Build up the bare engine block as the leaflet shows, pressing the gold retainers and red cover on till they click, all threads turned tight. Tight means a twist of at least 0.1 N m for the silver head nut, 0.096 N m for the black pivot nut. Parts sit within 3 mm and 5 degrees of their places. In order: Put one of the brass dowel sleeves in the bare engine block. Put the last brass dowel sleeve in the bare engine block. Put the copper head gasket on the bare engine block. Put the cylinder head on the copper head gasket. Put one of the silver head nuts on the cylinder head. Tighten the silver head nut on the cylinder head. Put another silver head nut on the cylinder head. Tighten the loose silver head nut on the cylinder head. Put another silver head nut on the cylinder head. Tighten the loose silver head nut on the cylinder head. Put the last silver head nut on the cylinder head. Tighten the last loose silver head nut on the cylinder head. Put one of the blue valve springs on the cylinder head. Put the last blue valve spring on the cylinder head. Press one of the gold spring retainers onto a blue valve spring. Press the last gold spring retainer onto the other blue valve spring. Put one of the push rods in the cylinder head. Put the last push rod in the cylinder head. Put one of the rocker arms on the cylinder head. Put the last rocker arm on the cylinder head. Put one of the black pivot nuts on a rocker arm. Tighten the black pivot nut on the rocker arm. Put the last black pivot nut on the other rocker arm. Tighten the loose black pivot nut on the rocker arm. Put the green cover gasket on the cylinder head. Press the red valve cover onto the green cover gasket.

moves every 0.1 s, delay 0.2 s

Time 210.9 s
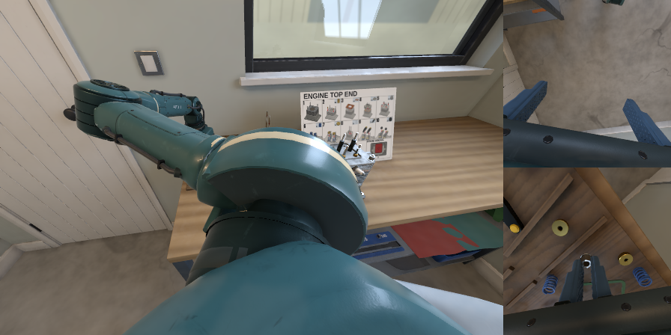C540 R454602397503599512406499535012e440526320 L386560239500600500479500402110e412511170 E423540

R542481487500488499500e508472498
R547484486499487499500e511473502
R547485486499487499500
R547485486500487500500
R547485486500487500500
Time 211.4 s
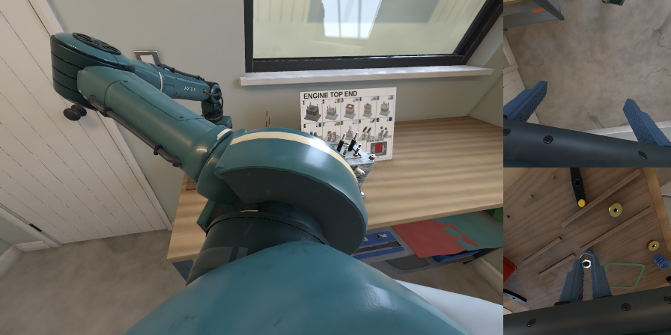C540 R474593391501599512401499515012e445512319 L386560239500600500479500402110e412511170 E423540

R547485486500487499500e519477508
R546485486500487499500e521477509
R547484485499487499500e523478510
R546484486499487499500e524479510
R545484486500487499500
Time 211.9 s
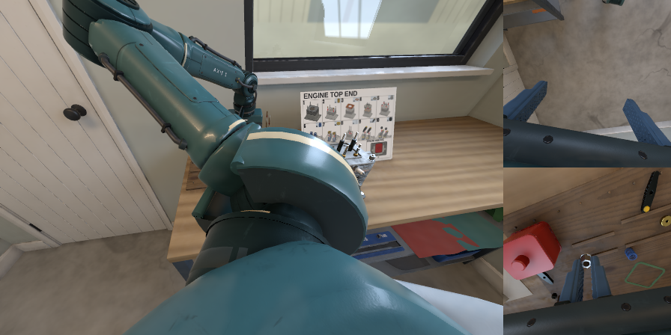C540 R500584383497599513401499490012e456499324 L386560239500600500479500402110e412511170 E423540

R546483486500487500500
R546482485500488500500
R545483486500488499500
R546484485500487499500
R547486485500487500500e537485508
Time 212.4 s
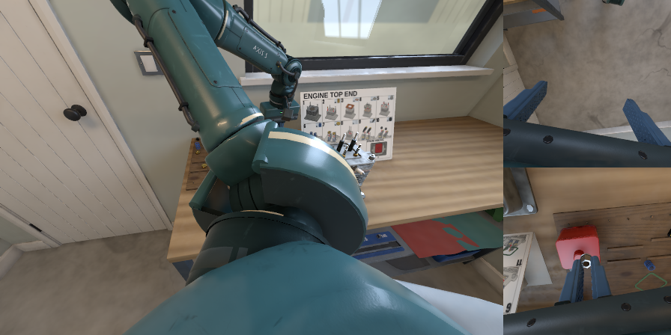C540 R524575375494599513406499466012e471489329 L386560239500600500479500402110e412511170 E423540

R547488486500487500500e539487507
R547489486500487499500e537491508
R543491486500488499500e529500513
R537493488500490500500e520509518
R526498492499493500500e513511516
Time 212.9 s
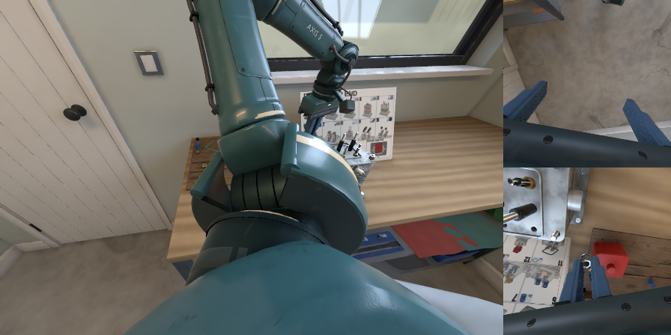C540 R550568368491599512417499444012e491483334 L386560239500600500479500402110e411511170 E423540

R515504496500495499500e508508511
R506504498
R502501499
hold
hold
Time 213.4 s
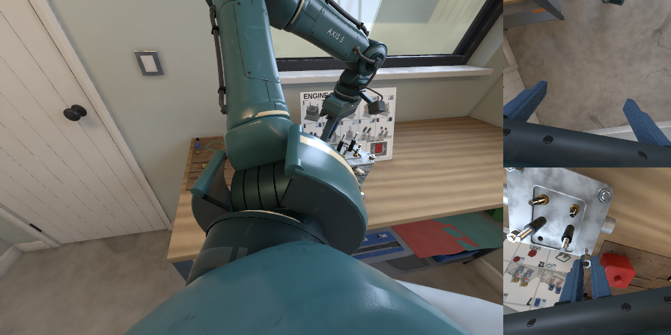C540 R558569365491599511422500438012e495487339 L386560239500600500479500402110e412511170 E423540

R500501501
R500502501499500500500
R500503501
R500504500
R500505500
R500506500
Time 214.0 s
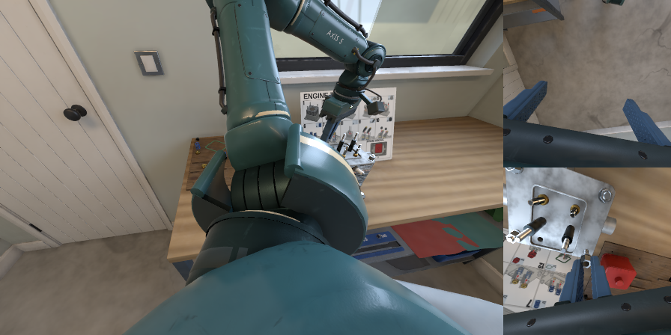C540 R558570365491599510422499438012e495487340 L386560239500600500479500402110e412511170 E423540

R500508500
R500500500
R500500500
hold
hold
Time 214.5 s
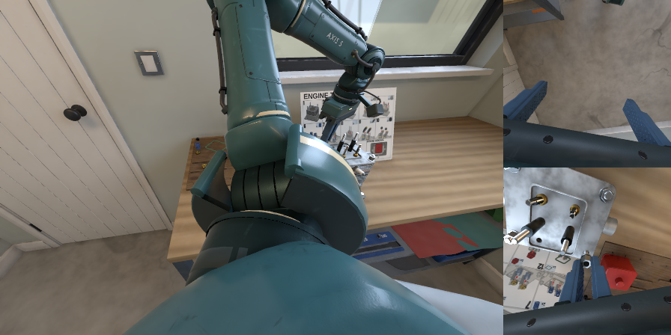C540 R558570365491599510422499438012e496488340 L386560239500600500479500402110e411511169 E423540

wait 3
R500499500
R499500501
R499502501499500500500
R500505500
R500506500
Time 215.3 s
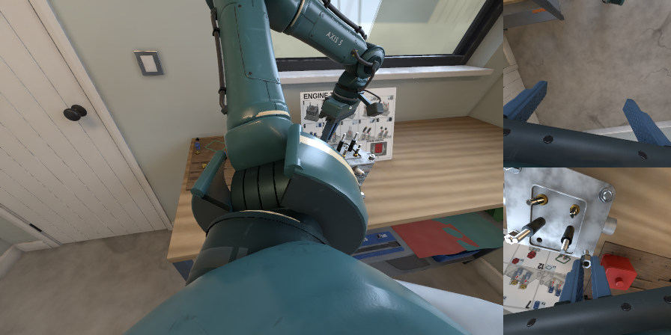C540 R558570365491599510422499438012e495488340 L386560239500600500479500402110e412511170 E423540

R500506500
R500505500
R500506500
R500506500
R500500500
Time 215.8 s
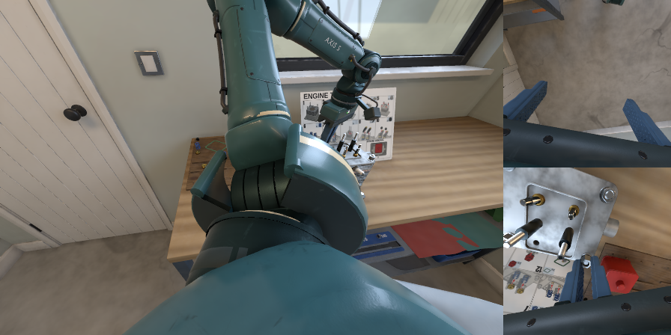C540 R558573366491599509422499438012e496489341 L386560239500600500479500402110e412511170 E423540

hold
hold
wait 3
R500500500500500500510
R500500500500500500507
hold
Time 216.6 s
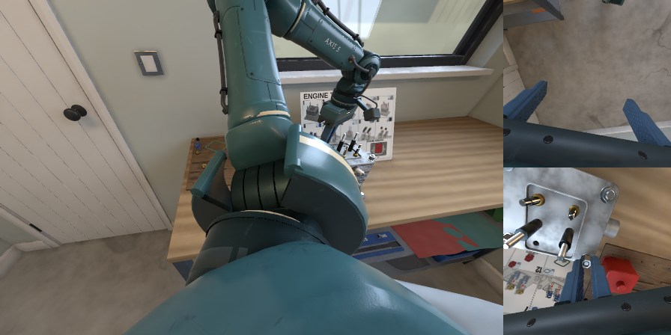C540 R558573366491599509422499438018e496489341 L386560239500600500479500402110e412511170 E423540

R501500498496500496500
R502499497492500493481
R502499498493500494500
hold
hold
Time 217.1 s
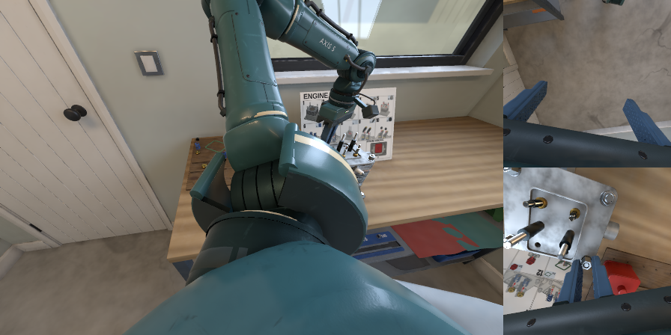C540 R558573365497600502422499438013e492492343 L386560239500600500479500402110e412511169 E423540

R501500499500502500500
R500500499499519500500
R500500499499540500500
R500500499500551500500e491517510
R500500498500554500500
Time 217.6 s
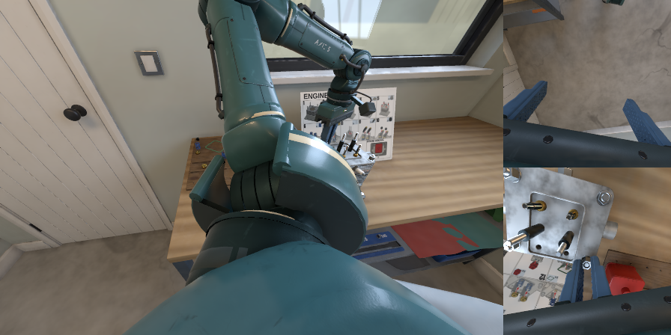C540 R558573365499600501411499455012e490495345 L386560239500600500479500402110e411511170 E423540

R499500498499556501500
R499500498499556501500e494516509
R498500499500555501500
R498501499500555501500
R497501499499555501500
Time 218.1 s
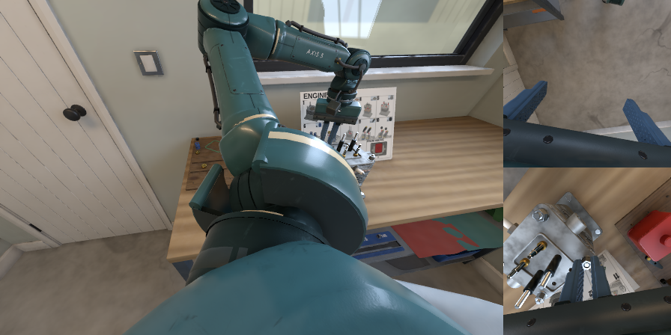C540 R559574365499600501421499561012e486504350 L386560239500600500479500402110e411511170 E423540

R497501499500556501500e497513505
R497501499500555501500
R496501500500555501500
R496501500500555501500
R496501500500555502500
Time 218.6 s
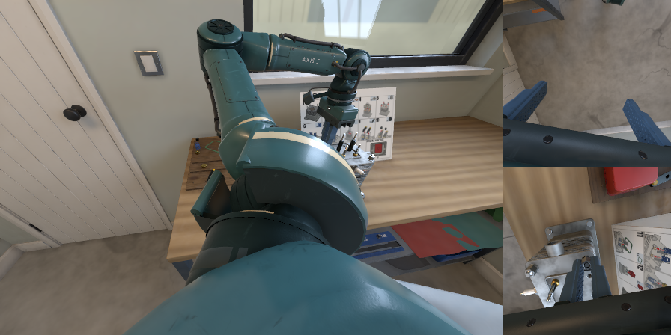C540 R559573364500600500502500600012e484513353 L386560239500600500479500402110e411511170 E423540

R496501501501555501500e499509503
R496501501501555501500e499507502
R496501501501555501500e499507502
R496501502500555501500
R497501502501554501500
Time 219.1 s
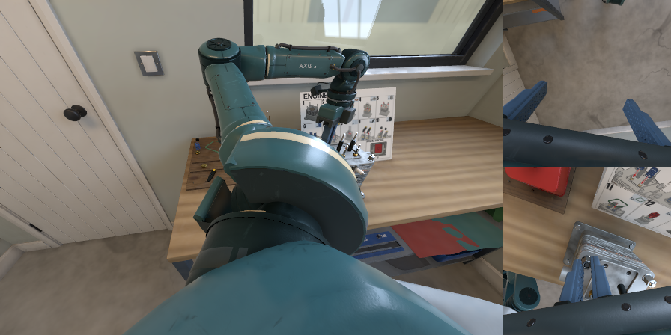C540 R559573364500600500587500549012e484518355 L386560239500600500479500402110e411511170 E423540

R497501502501555501500
R497501502501555501500
R497501502501553501510
R497501502501538501507
R499501501500519500500
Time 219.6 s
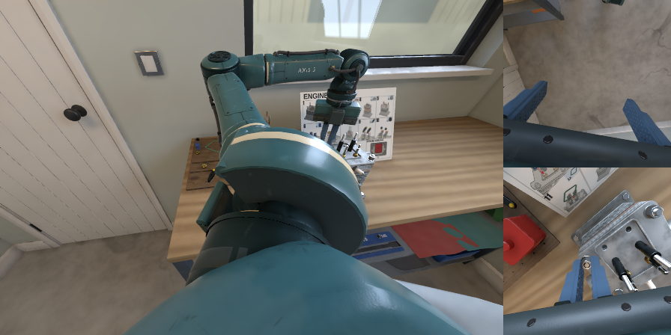C540 R559574364499600500587501451013e484524357 L386560239500600500479500402110e411511170 E423540

hold
hold
hold
hold
R500500500500477500500
R500500500500454500500
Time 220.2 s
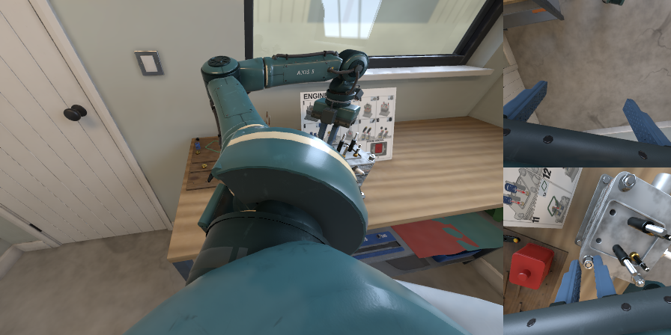C540 R559574364499600500571501430019e484525357 L386560239500600500479500402110e412511170 E423540

R500499500500445500500e500488497
R500499500500445500500
R500500501501445500500
R500500501501445501500
R500500500500445500500
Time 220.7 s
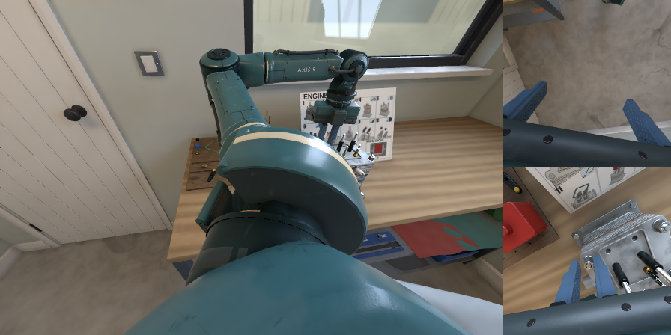C540 R559574364499600500600501508019e484520356 L386561239500600500479500402110e411512170 E423540

R500500500500445500500
R500499500500445500500
R500499500500445500500
R500500500500445500500e500485494
R500500500500446500500
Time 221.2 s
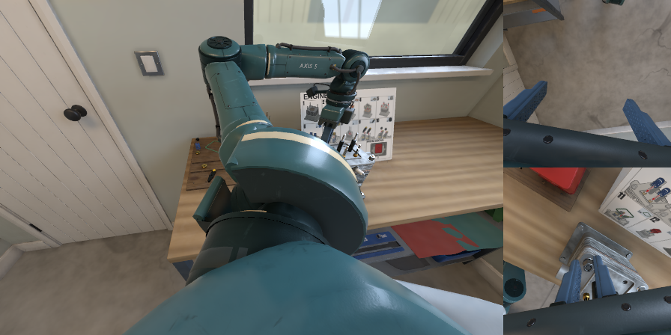C540 R559574364499600501542500591019e484514354 L386561239500600500479500402110e411512170 E423540

R501500500500445500500
R501500500500445499500
R500500500500445500500
R500499500500445500500
R500499500500445500500
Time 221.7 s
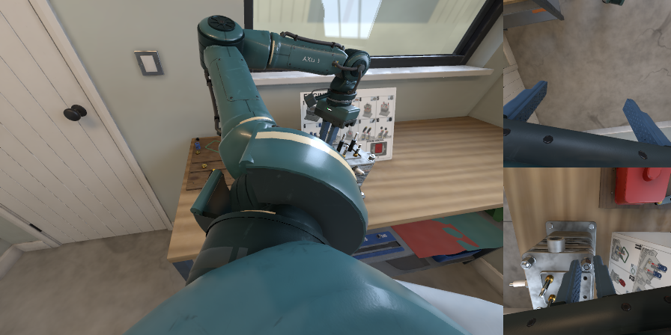C540 R559574364499600501443499582019e486506351 L386560239500600500479500402110e412511170 E423540

R500500499500445500500
R501500500500445500500e507481490
R501500500500449499500
R500500500501469499500
R500500500500489500500
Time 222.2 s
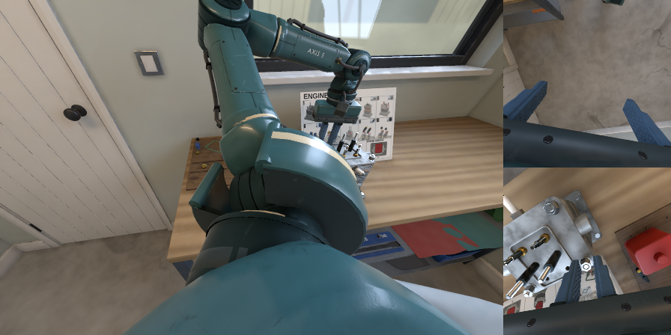C540 R559573365498600500400498492019e489497346 L386560239500600500479500402110e412511170 E423540

R500500500
R500500500500500500490
hold
hold
hold
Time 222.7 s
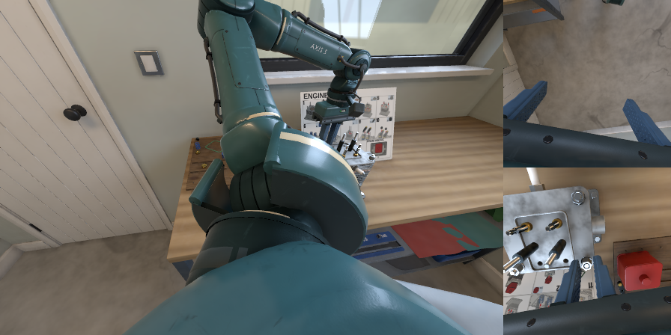C540 R559573365499600501404499473014e489496346 L386560239500600500479500402110e412511170 E423540

R499500500500504500500
R499500500500523500500
R499500500500544501500
R499500500500553501500
R499500500500554501500e495515508
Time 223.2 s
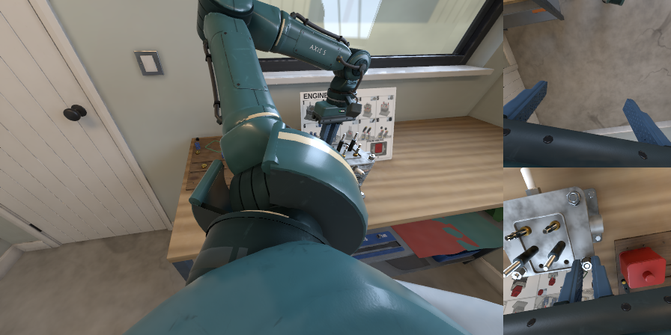C540 R559573365499600501400499497014e488500348 L386560239500600500479500402110e411511170 E423540

R498500500500554500500
R498500500500555501500
R498500500500554501500e498513506
R498500500500554501500
R498501500500554501500
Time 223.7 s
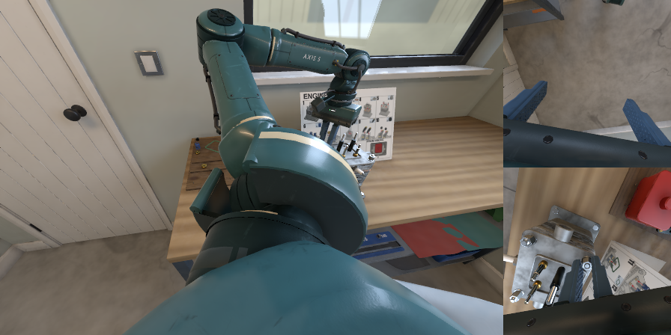C540 R559574364499600501446499584014e485509352 L386560239500600500479500402110e411511170 E423540

R498501500500554501500
R498501500500555501500
R498501500500554500500e499509503
R499501500499554500500
R499501499500554501500
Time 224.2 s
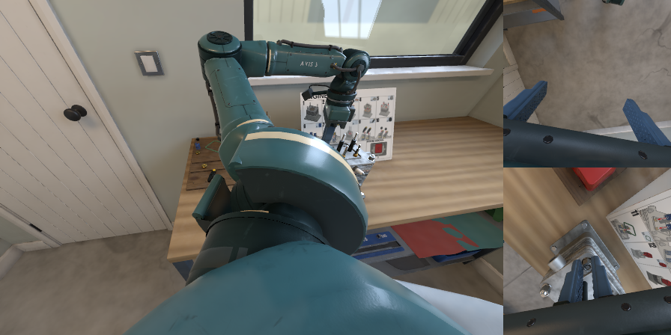C540 R559574365499600501545500590013e484516354 L386561239500600500479500402110e412511170 E423540

R499501499500554501500
R498501499499555500500
R498501499499555500500
R498501498500555501500e499505501
R497501498500554501500
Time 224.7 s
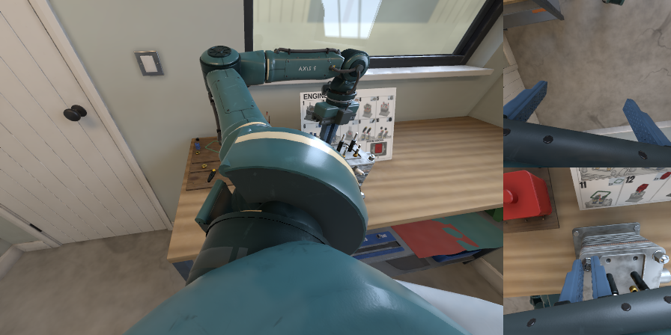C540 R559574365500600501600500508012e484522356 L386561239500600500479500402110e411512169 E423540

R497501498499550501510
R496501499499534501507
R496501499500515501500
hold
hold
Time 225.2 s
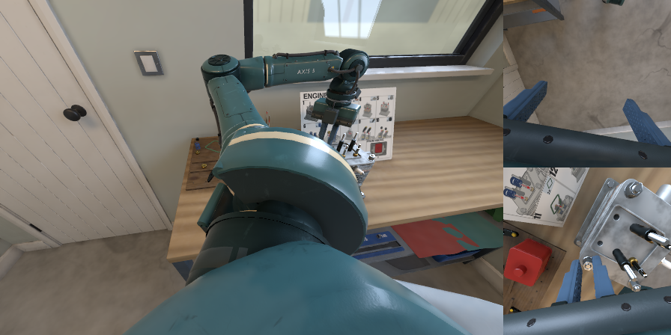C540 R559574365499600501574501432020e484524357 L386560239500600500479500402110e412511170 E423540

hold
hold
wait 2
R500500500500477500500
R500500500500454500500
R500500500500445500500
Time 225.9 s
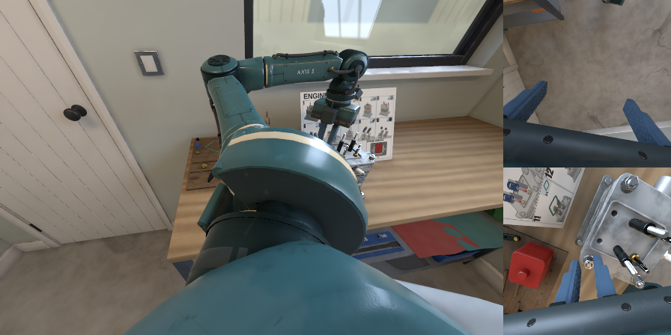C540 R559574365499600501576501435019e484524357 L386560239500600500479500402110e412511170 E423540

R500500500500445500500
R500500500500445500500
R500500501500445500500
R500500501500445500500
R500500500500444500500e501487496
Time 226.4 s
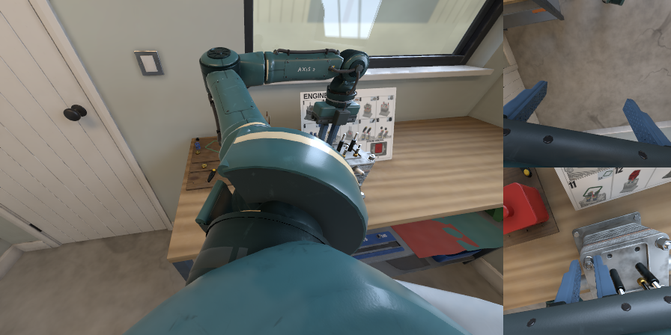C540 R559574364499600501595501531019e484519356 L386560239500600500479500402110e412511170 E423540

R500499499500445500500
R500499499500446500500
R500500500500445500500
R500500500500444500500
R501500500500445500500
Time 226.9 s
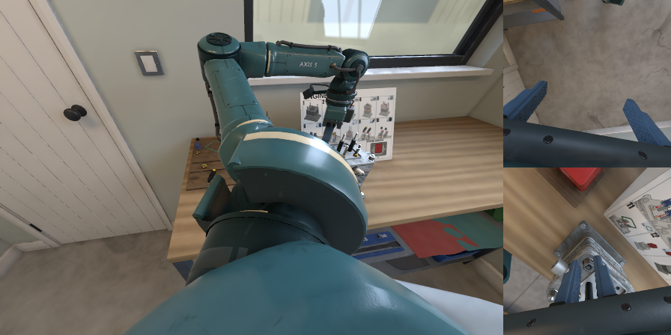C540 R558574364499600501520500598019e484513353 L386560239500600500479500402110e412511170 E423540

R500500500500445500500
R500500500500445500500e503483493
R500500500500445500500
R501500500500445500500
R501500500500445499500
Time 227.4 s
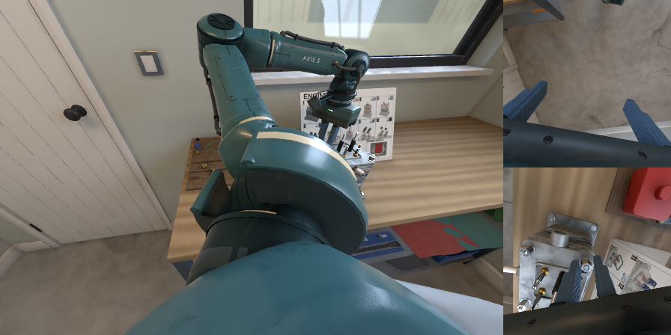C540 R558574364498600501419498558019e486505350 L386561239500600500479500402110e412512170 E423540

R500500500500445499500
R500499500500449500500
R501500500500469500500
R500500500500490500500
hold
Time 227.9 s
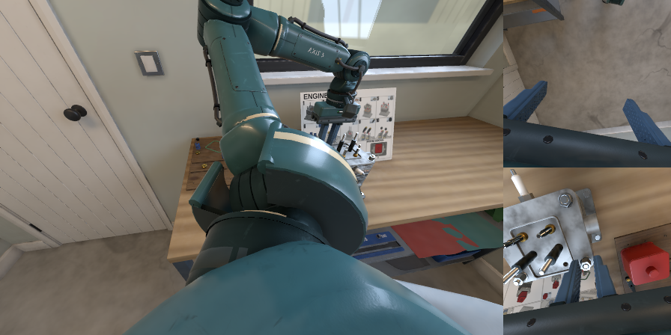C540 R559574365499600501404499473019e489498347 L386561239500600500479500402110e411512170 E423540

R500500500500500500490
hold
hold
hold
R499500500500504500495
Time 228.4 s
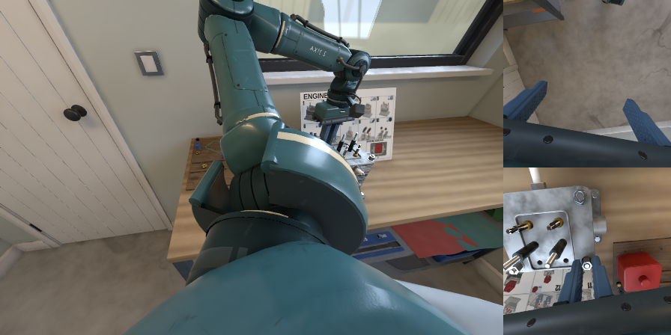C540 R559574365499600501404499471014e489498347 L386561239500600500479500402110e411512170 E423540

R499500500500523500500e498505502
R499500500500543500500
R499500500500552500500
R499500500500554501500
R498500500500554501500e496514507
